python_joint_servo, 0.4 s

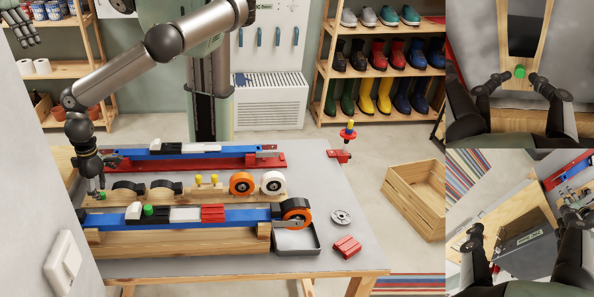R joints -24 146 35 99 -77 47 44, 504 -320 450, 0 0 -100, 0 100 0, 126, tips 0 -75 145, 23 74 147, 0 74 147, -23 74 147. L joints 90 -5 -126 55 -59 20 4, 611 6 42, -1 1 -100, 87 48 0, 29, tips 0 25 144, 23 -102 129, 0 -22 147, -23 -102 129. Torso joints 832. Base. Camera 1117 719 768, -71 -38 -59, -46 89 -2
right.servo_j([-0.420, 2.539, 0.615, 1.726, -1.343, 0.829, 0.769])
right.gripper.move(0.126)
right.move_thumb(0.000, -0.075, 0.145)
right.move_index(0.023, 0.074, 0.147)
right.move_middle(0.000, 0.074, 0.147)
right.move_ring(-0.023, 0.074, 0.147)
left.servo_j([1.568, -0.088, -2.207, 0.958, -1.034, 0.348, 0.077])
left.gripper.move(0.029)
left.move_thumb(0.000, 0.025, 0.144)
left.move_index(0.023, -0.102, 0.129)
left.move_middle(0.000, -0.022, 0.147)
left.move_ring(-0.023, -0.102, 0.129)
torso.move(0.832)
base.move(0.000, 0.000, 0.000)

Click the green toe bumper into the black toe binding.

right.servo_j([-0.421, 2.538, 0.616, 1.729, -1.342, 0.826, 0.771])
left.servo_j([1.545, -0.093, -2.203, 0.938, -1.032, 0.334, 0.066])
left.gripper.move(0.000)
left.move_thumb(0.000, -0.004, 0.133)
left.move_index(0.023, -0.097, 0.134)
left.move_middle(0.000, 0.018, 0.125)
left.move_ring(-0.023, -0.097, 0.134)
